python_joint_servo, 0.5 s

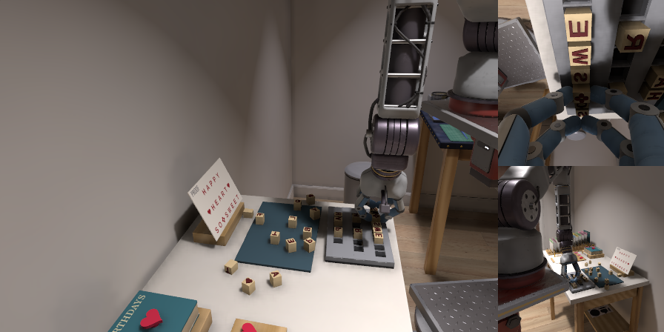R joints -37 55 123 -37 27 89, 504 151 45, -10 -42 -90, 96 -26 1, 13, tips 18 -14 146, 18 16 146, -18 6 143, -18 -7 144. Torso joints 553. Base. Camera 800 862 491, 0 -92 -40, -100 3 -6
arm.servo_j([-0.646, 0.954, 2.148, -0.638, 0.475, 1.549])
arm.gripper.move(0.013)
arm.move_thumb(0.018, -0.014, 0.146)
arm.move_index(0.018, 0.016, 0.146)
arm.move_middle(-0.018, 0.006, 0.143)
arm.move_ring(-0.018, -0.007, 0.144)
torso.move(0.553)
base.move(0.000, 0.000, 0.000)

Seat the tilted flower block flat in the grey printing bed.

arm.servo_j([-0.646, 0.971, 2.141, -0.650, 0.466, 1.563])
arm.gripper.move(0.000)
arm.move_thumb(0.018, -0.009, 0.145)
arm.move_index(0.018, 0.010, 0.144)
arm.move_middle(-0.018, 0.004, 0.142)
arm.move_ring(-0.018, -0.005, 0.143)
